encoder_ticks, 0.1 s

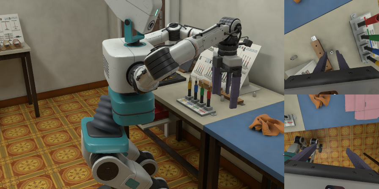R joints 13 118 12 111 126 -102 25, 306 -405 243, 0 0 -100, 0 -100 0, 128. L joints 104 10 -109 64 -70 82 -40, 555 58 54, 0 0 -100, -100 1 0, 38. Torso joints 194. Base. Camera -241 -1393 718, 22 90 -39, 97 -24 -2
2200,3394,2179,3316,3481,892,2329,128,3233,2162,812,2779,1247,2980,1593,38,194,0,0,2048

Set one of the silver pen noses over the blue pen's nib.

2199,3394,2180,3316,3481,892,2329,128,3228,2162,810,2780,1244,2976,1594,38,194,0,0,2048
